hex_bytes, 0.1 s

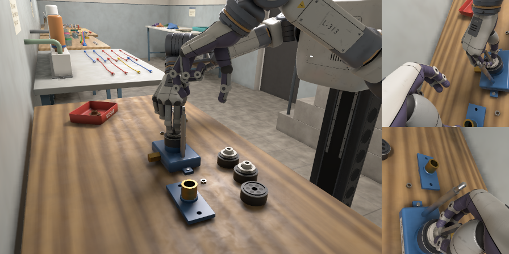R -31 284 684, 1 100 0, -20 0 -98, 11, tips 15 33 123, 23 57 124, 6 59 124, -10 43 56, -22 42 51. L 28 147 534, 0 100 0, 91 0 -41, 64, tips 15 -7 124, 24 -86 126, 6 -86 125, -10 -40 66, -21 -39 60. Base. Camera 1136, 1 38 92, 100 -3 0

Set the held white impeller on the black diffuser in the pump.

8038047E1800800800FFF7FE7E9810800800800800800800800800800800800800800800800800800800569800800800800800800800800800800800800800800800800800800
